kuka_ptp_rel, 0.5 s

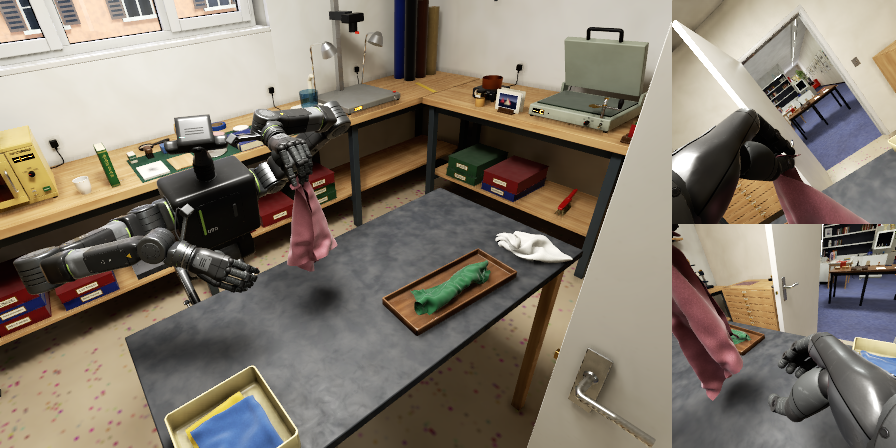R joints 120 59 -93 115 93 -36 66, 509 -84 195, 0 72 -69, 97 17 17, 38, tips 15 20 124, 21 73 125, 4 73 125, -12 74 122, -27 75 109. L joints 149 36 -93 108 64 -73 73, 527 76 396, 64 -8 -76, -76 9 -65, 0, tips 14 -39 125, 21 -53 126, 2 -49 126, -12 -47 122, -28 -49 109. Torso joints 179. Base. Camera 1303 -333 823, -70 47 -54, 59 80 -8

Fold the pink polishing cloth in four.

R: PTP_REL {A1 0.21, A2 -2.12, A3 -0.03, A4 -0.02, A5 -2.62, A6 0.00, A7 3.58}
R: GRIP(38.4)
L: PTP_REL {A1 1.97, A2 -2.82, A3 -0.07, A4 -2.17, A5 -2.68, A6 -4.67, A7 2.22}
